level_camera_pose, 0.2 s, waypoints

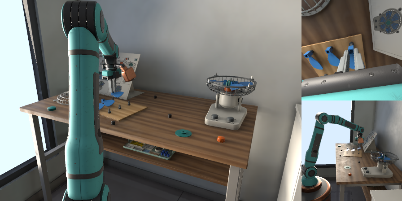R -224 365 1287, 0 100 -1, 58 1 81, 13. Base. Camera 441, 0 32 95, 100 0 0
R444591572500600499558501581013 B500500500

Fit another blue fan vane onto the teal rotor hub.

R444577572500600499546501589000
